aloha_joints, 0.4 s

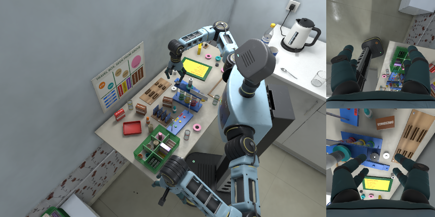R joints 92 81 -90 125 -85 93 -120, 369 -306 194, -5 3 -100, 96 -27 -6, 59, tips 19 -38 131, 19 37 131, -19 37 131, -19 -37 131. L joints 116 96 -87 122 -75 115 10, 322 399 319, 0 -1 -100, 94 -34 0, 112, tips 19 66 131, 19 -66 131, -19 -66 131, -19 66 131. Torso joints 819. Base. Camera 335 632 1190, 6 -57 -82, -99 -13 1
[2.020, 1.671, -1.521, 2.132, -1.317, 2.007, 0.169, 1.00, 0.019, 0.066, 0.131, 0.019, -0.066, 0.131, -0.019, -0.066, 0.131, -0.019, 0.066, 0.131, 1.608, 1.418, -1.570, 2.184, -1.490, 1.615, -2.096, 0.53, 0.019, -0.038, 0.131, 0.019, 0.037, 0.131, -0.019, 0.037, 0.131, -0.019, -0.037, 0.131, 0.819, 0.000, 0.000, 0.000]

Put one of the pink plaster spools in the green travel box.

[2.007, 1.668, -1.509, 2.131, -1.317, 2.006, 0.169, 1.00, 0.019, 0.066, 0.131, 0.019, -0.066, 0.131, -0.019, -0.066, 0.131, -0.019, 0.066, 0.131, 1.551, 1.823, -1.614, 2.142, -1.559, 1.539, -1.950, 0.53, 0.019, -0.038, 0.131, 0.019, 0.038, 0.131, -0.019, 0.038, 0.131, -0.019, -0.038, 0.131, 0.819, 0.000, 0.000, 0.000]
